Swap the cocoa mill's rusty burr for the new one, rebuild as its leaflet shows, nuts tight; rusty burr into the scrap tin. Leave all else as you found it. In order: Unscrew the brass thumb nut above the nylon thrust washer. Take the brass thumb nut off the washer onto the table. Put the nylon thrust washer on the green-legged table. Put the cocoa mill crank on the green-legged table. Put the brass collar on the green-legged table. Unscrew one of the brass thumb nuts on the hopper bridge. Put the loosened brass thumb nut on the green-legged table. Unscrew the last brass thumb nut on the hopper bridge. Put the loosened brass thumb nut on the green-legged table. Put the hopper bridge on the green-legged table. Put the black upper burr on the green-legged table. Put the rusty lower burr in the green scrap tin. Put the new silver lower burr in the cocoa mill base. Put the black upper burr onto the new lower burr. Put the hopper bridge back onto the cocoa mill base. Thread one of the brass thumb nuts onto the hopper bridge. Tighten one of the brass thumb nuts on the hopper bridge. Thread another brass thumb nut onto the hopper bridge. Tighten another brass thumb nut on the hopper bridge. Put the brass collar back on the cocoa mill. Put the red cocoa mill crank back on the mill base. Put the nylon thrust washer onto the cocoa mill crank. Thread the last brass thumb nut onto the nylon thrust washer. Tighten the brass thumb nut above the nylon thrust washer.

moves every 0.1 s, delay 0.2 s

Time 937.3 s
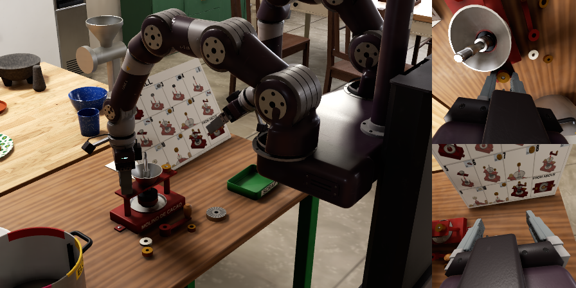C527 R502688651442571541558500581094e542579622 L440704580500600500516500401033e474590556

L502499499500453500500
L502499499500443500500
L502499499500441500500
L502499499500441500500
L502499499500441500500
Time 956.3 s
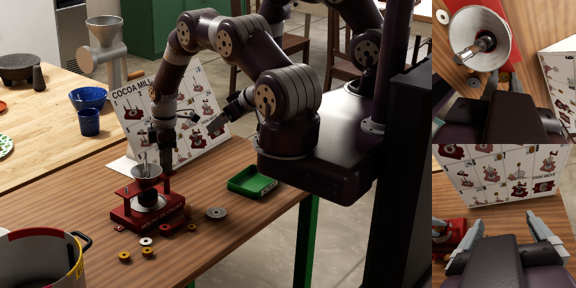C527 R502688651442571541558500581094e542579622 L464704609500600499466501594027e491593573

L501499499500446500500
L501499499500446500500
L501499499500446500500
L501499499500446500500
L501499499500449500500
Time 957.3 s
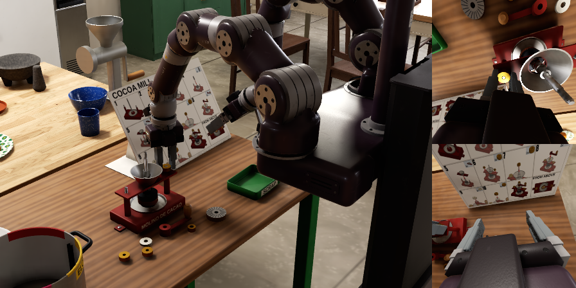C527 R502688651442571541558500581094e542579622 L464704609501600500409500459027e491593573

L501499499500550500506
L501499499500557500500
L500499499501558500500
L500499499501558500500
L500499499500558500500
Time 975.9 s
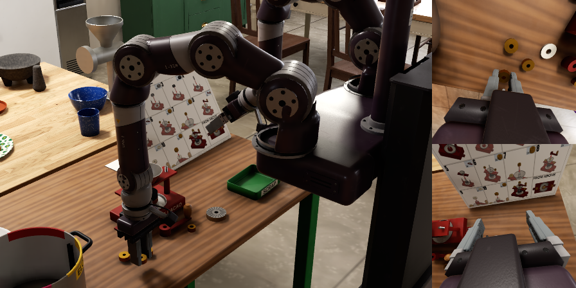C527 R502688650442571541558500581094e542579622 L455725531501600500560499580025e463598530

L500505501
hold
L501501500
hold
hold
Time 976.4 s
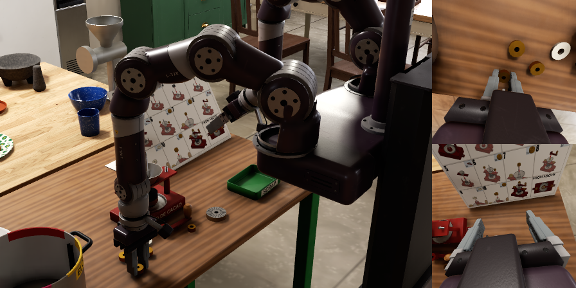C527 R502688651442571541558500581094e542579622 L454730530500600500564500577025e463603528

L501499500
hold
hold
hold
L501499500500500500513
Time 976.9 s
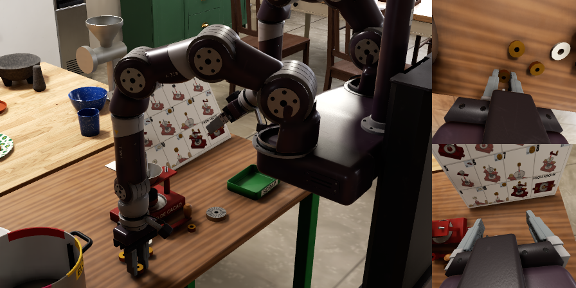C527 R502688651442571541558500581094e542579622 L454730530500600500564500577025e463603529

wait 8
L502499500
hold
hold
L501491500500501501500
L502482502500501501540
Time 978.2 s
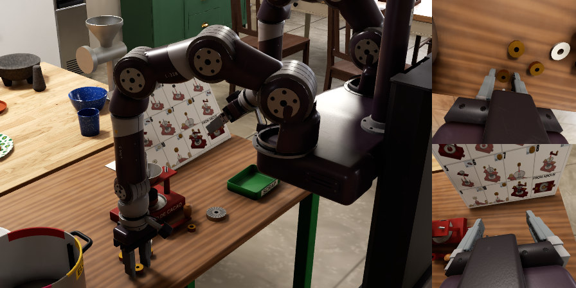C527 R502688651442571541558500581094e542579622 L454730530500600500564500577038e463603529

L504474512500502500540
L505469523500504500540
L506472531500504500517
L507477535500504500500
L508481534500504499500
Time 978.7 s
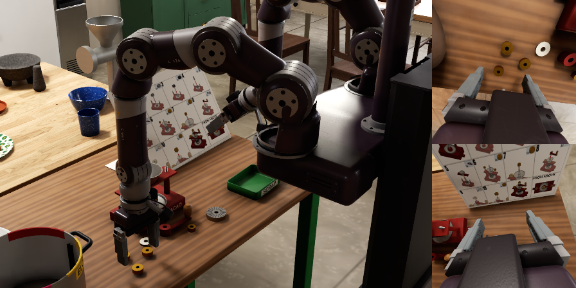C527 R502688650442571541558500581094e542579622 L454719536499600500567501574087e465592533

L508483531501504499500
L509486528501503499500
L509484532501503499500
L508480539501504500500
L507477544500505500500
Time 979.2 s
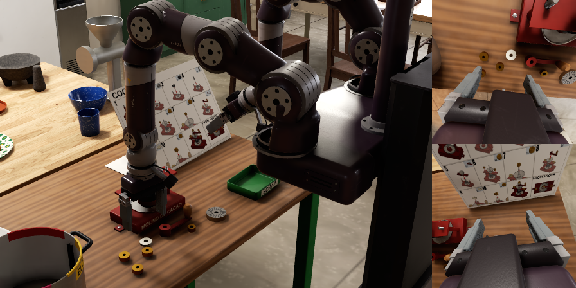C527 R502688651442571541558500581094e542579622 L456708554499600500571501570094e469582548

L507477546500505499500
L503477546500505500500
L499480545501505500500
L494484540501505499500
L490489532500504499500
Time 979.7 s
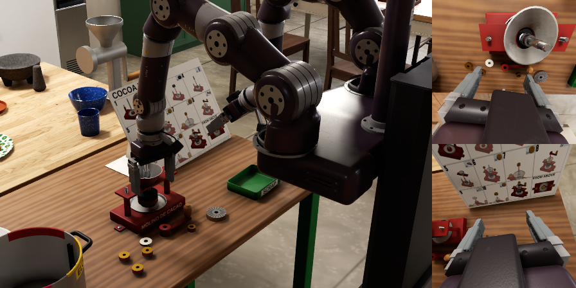C527 R502688651442571541558500581094e542579622 L459697577499600499577501563094e480575560

L487493524501503500500
L488496516501502500500
L493498509
L497499503
hold
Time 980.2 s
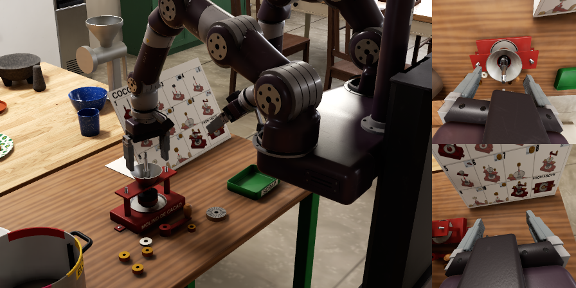C527 R502688651442571541558500581094e542579622 L453692594500600499581500558094e483578565

L501499499
hold
hold
hold
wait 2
L500499499
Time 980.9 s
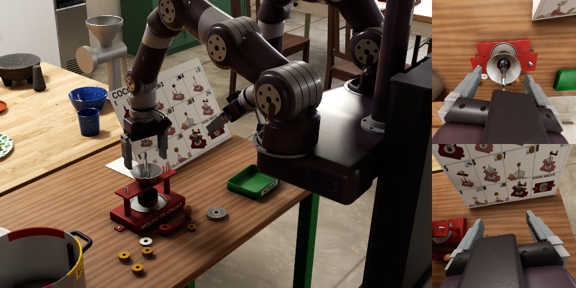C527 R502688651442571541558500581094e542579622 L452692595500600500581500558094e482578565

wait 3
L501505498
L501510498
L501511499
L500510499
L500510499
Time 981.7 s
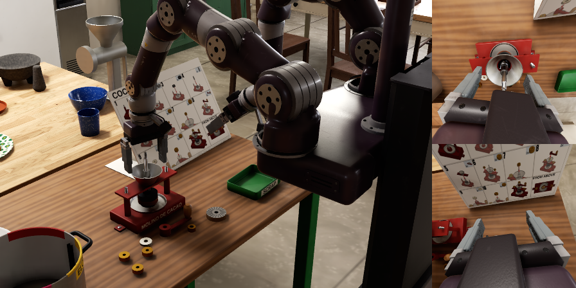C527 R502688651442571541558500581094e542579622 L452695594500600500581500558094e482580565

L501508500
L501507499
L501507499
hold
hold
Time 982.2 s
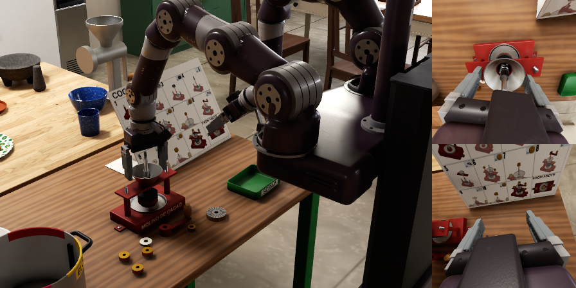C527 R502688651442571541558500581094e542579622 L452700594500600500581500558094e481585566

L501499499
hold
L501499499500500500477
hold
hold
hold
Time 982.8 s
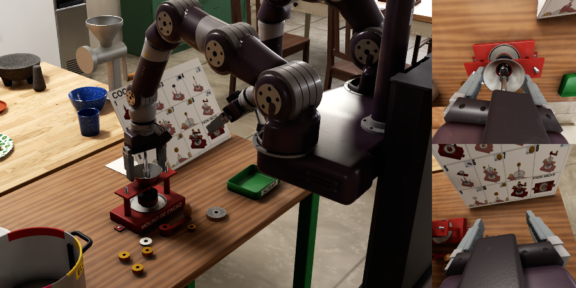C527 R502688651442571541558500581094e542579622 L452701594500600500581500558085e481586566

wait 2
L500494499
L500489499
L501482500
L501476499
L501468499
L501462499
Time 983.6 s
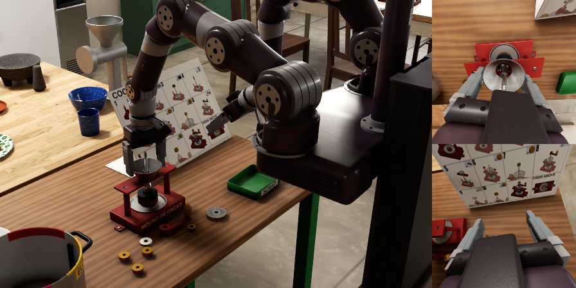C527 R502688651442571541558500581094e542579622 L452696594500600500581500558085e481582566

L501462499
L501466499
L501473500
L501481500
L500490500
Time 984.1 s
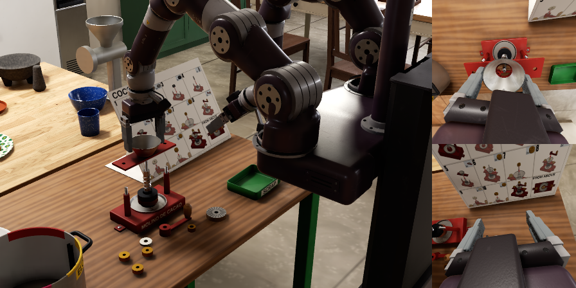C527 R502688651442571541558500581094e542579622 L452677594500600500581500558085e485569562

L500496499
hold
hold
L507499494
L513500489
L519503481
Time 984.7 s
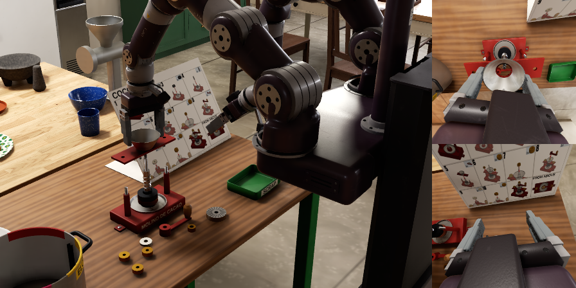C527 R502688651442571541558500581094e542579622 L452674594500600500581500558085e486566561

L523508475
L525515469
L526522466
L524526465
L522528465
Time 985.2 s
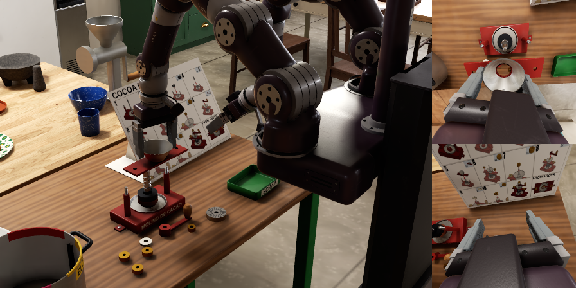C527 R502688651442571541558500581094e542579622 L462679583500600500581500558085e488561558

L522530465
L522530466
L521531467
L520532469
L517535473
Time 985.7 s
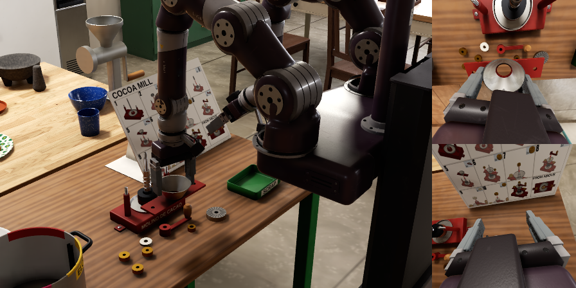C527 R502688651442571541558500581094e542579622 L474696565500600500581500558085e483569558

L513538478
L508535487
L504529494
L502522498
L502515500
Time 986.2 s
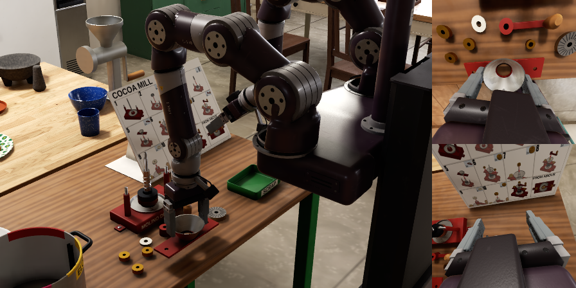C527 R502688651442571541558500581094e542579622 L482716552500600500581500558085e476590558

L502508500
L501503499
hold
hold
hold
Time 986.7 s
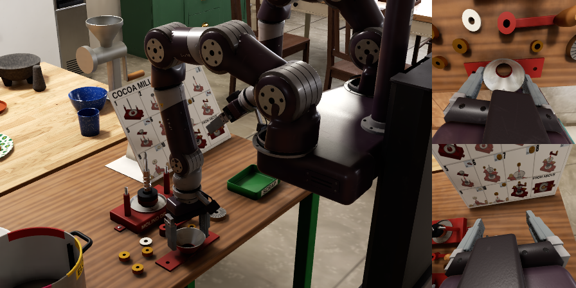C527 R502688651442571541558500581094e542579622 L483725552500600500581500558085e475598559

L501500500
hold
hold
L501498499
hold
hold
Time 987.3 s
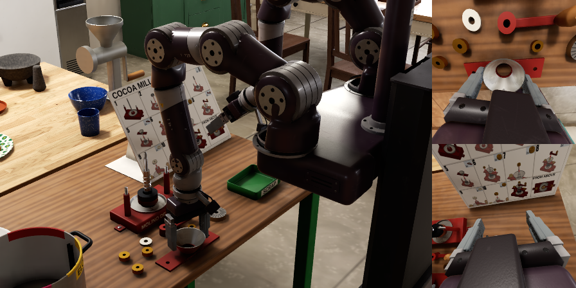C527 R502688651442571541558500581094e542579622 L483725552500600500581500558085e475598559

hold
L501499500500500500510
hold
hold
hold
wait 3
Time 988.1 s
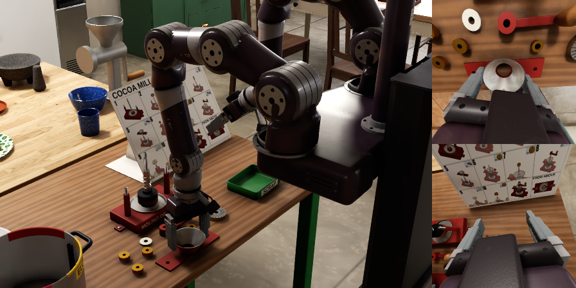C527 R502688651442571541558500581094e542579622 L483725552500600500581500558090e475598559

hold
L500492500
L498483503
L493479513500498501500
L486478524500496501460
L482477532500495500460
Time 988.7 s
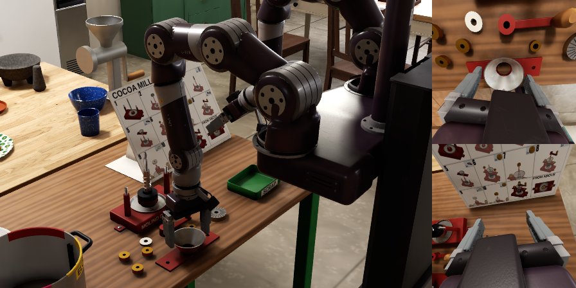C527 R502688651442571541558500581094e542579622 L482721553500600500581500558094e475594559

L479476536500494499460
L478476537500493499484
L478476537500493500500
L477475537500494501500
L477476537501494500500
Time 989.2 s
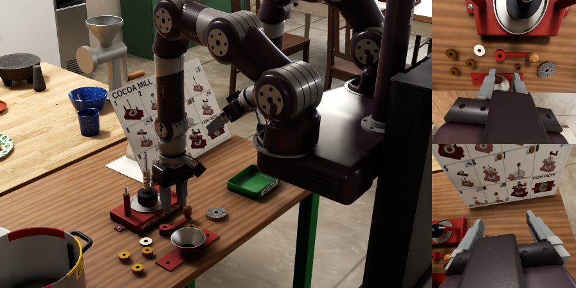C527 R502688651442571541558500581094e542579622 L472709570500600500575500566038e480582562

L475482535501494500500
L473488533500494500500
L476497525500495500500
L482505516501497500500
L491511507
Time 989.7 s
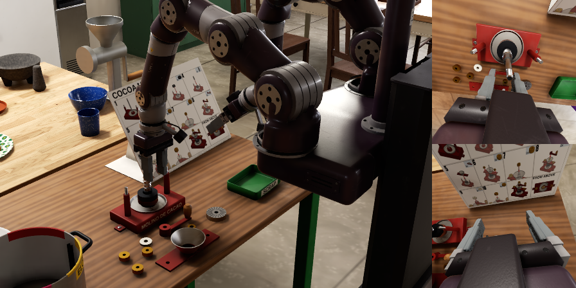C527 R502688651442571541558500581094e542579622 L457698590500600499566500575038e482580565

L498513501
L501508499500500501500
L501502499
hold
hold
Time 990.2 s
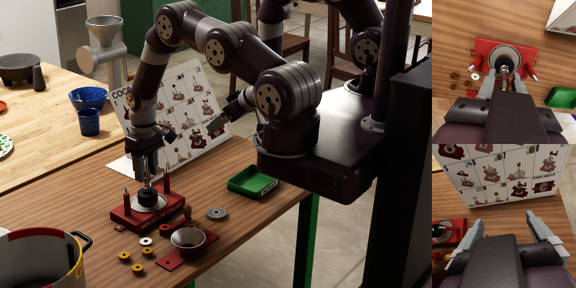C527 R502688651442571541558500581094e542579622 L452703594500600500564500577038e481588567

L500499500500500500474
hold
L501499499
hold
hold
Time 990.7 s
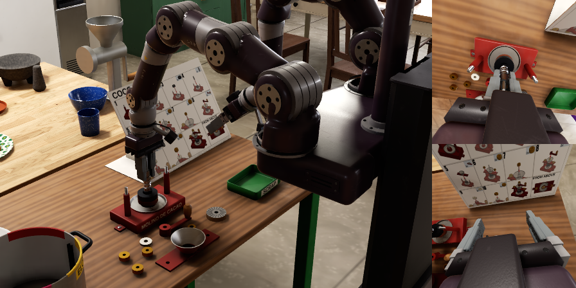C527 R502688651442571541558500581094e542579622 L452703595500600500564500577020e481588567

hold
L501494499
L501487499
L501479499
L501472499
L501465499
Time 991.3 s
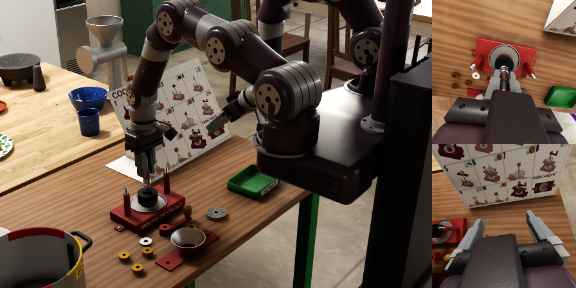C527 R502688651442571541558500581094e542579622 L452699594500600500564500577020e481586566

L501460498
L501458498
L502460499
L501467499
L500477499
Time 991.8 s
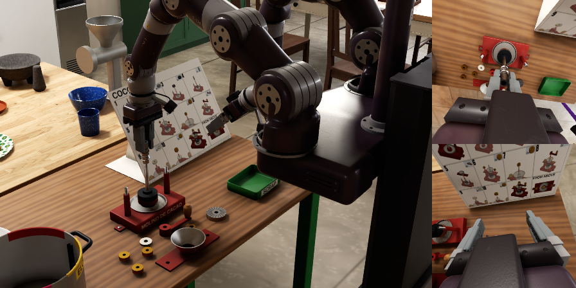C527 R502688651442571541558500581094e542579622 L452679594499600500564500577020e485571562

L500488499
hold
hold
L501499500
R500499498500500500480 L500498498
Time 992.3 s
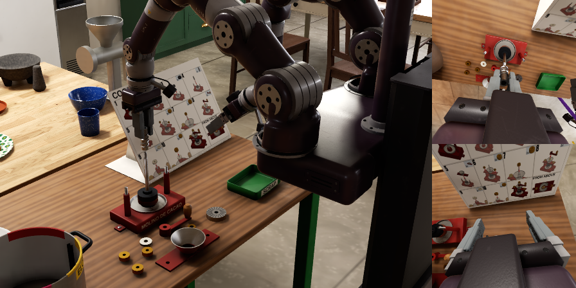C527 R502688651442571541558500581094e542579622 L452671594500600499564500577020e487564560

R495501490 L496498492
R488503481 L490499484
R479504469 L482499473
R472506460500499500500 L477499465
R470507456 L475499461
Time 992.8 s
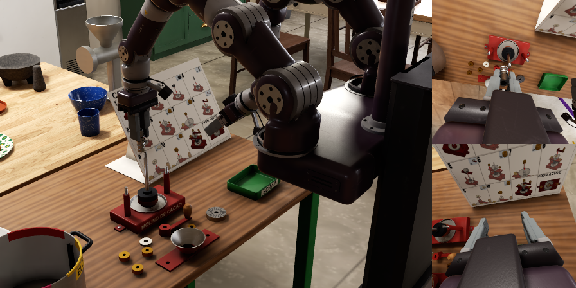C527 R498689645443571541558500581074e540580618 L449671590500600500564500577020e486564558

R470507456500499500500 L474498460
R470507457 L474498461
R471507458 L474498462
R471507458500498501500 L475498462
R471507457 L477498464
